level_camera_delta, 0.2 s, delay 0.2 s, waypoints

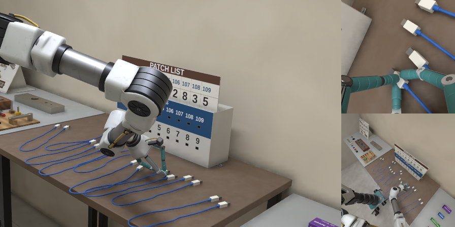R 17 631 1459, 51 71 49, -51 71 -49, 6, tips 0 -4 196, 11 3 199, -11 4 199. Base. Camera 646, 2 28 96, 100 -7 0

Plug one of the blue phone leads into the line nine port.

R500497500499501501519t500514494i468486484m531486485 B499500500
